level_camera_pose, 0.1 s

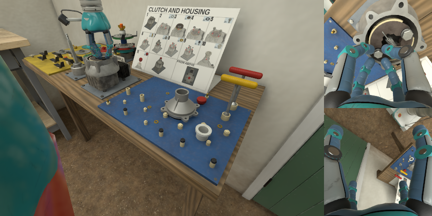R 394 -212 -61, 0 100 0, -68 0 73, 126, tips 0 -73 123, 72 0 123, 0 72 123, -72 0 123. L -208 155 515, -1 100 1, -86 -2 51, 21, tips 0 17 124, 17 0 123, 0 -17 123, -17 0 123. Base. Head 47 37. Camera 1089, 0 61 79, 100 0 0
R598447235500600500432500573126t500500500i500500500m500500500r500500500 L448539379499600501414498551021t500500500i500500500m500500500r500500500 B500500500 E500500

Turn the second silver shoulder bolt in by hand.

L448539379499600501404499528021
